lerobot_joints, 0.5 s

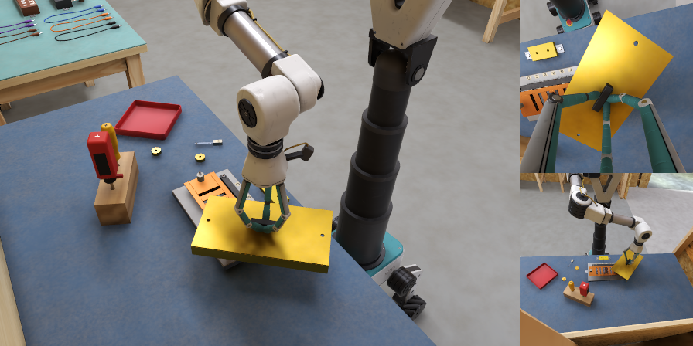R joints 84 6 -106 92 84 -75 45, 513 119 128, -1 -2 -100, 73 69 -2, 8, tips 0 -20 199, 4 4 199, -6 4 199. Torso joints 533. Base. Camera 884 591 808, -45 -59 -67, -79 61 0
{"j1.pos": 84.3, "j2.pos": 5.7, "j3.pos": -106.2, "j4.pos": 92.3, "j5.pos": 83.6, "j6.pos": -74.9, "j7.pos": 45.0, "grip.pos": 5, "thumb_x.pos": 0.0, "thumb_y.pos": -19.8, "thumb_z.pos": 199.3, "index_x.pos": 3.7, "index_y.pos": 3.7, "index_z.pos": 199.3, "middle_x.pos": -5.7, "middle_y.pos": 3.8, "middle_z.pos": 198.8, "t1.pos": 532.8, "forward.pos": 0.0, "left.pos": 0.0, "turn_left.pos": 0.0}

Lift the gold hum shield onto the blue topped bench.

{"j1.pos": 76.9, "j2.pos": -14.8, "j3.pos": -109.2, "j4.pos": 65.3, "j5.pos": 84.4, "j6.pos": -72.3, "j7.pos": 1.6, "grip.pos": 0, "thumb_x.pos": 0.0, "thumb_y.pos": -3.7, "thumb_z.pos": 194.3, "index_x.pos": -6.6, "index_y.pos": -11.0, "index_z.pos": 192.8, "middle_x.pos": 2.7, "middle_y.pos": -6.1, "middle_z.pos": 194.1, "t1.pos": 533.0, "forward.pos": 0.0, "left.pos": 0.0, "turn_left.pos": 0.0}
